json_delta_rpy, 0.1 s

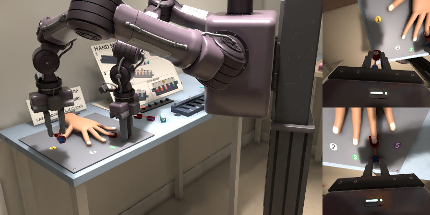R 397 69 30, 0 0 -100, -15 -99 0, 20. L 533 252 104, 0 0 -100, -65 -76 0, 24. Base. Camera -54 988 493, 31 -88 -34, -95 -33 -3

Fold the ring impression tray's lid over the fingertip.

{"right": {"position": {"x": 2.4, "y": -0.3, "z": 4.9}, "grip": 0.17}, "left": {"grip": 0.19}}
